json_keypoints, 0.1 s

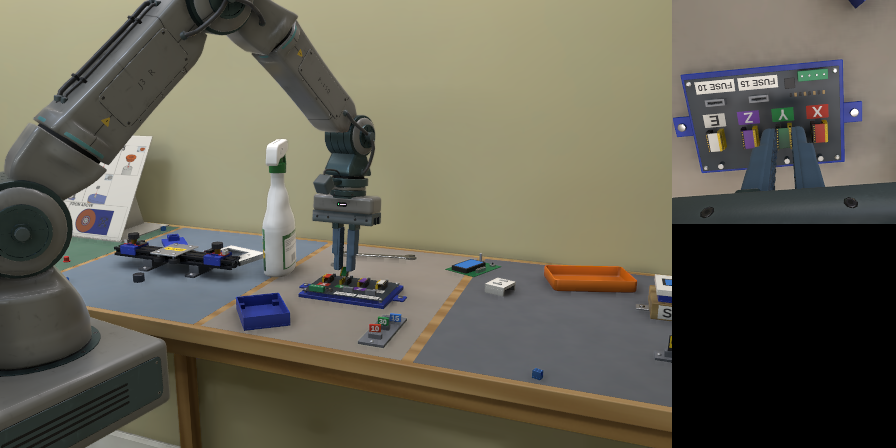R 557 -154 50, -11 -2 -99, -17 99 0, 12. Base. Camera -357 -737 382, 81 53 -23, 55 -84 -1
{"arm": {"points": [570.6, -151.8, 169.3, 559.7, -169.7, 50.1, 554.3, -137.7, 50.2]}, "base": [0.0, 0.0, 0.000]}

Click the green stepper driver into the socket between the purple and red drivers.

{"arm": {"points": [569.9, -152.4, 167.2, 558.8, -169.8, 48.0, 553.6, -138.8, 48.1]}}
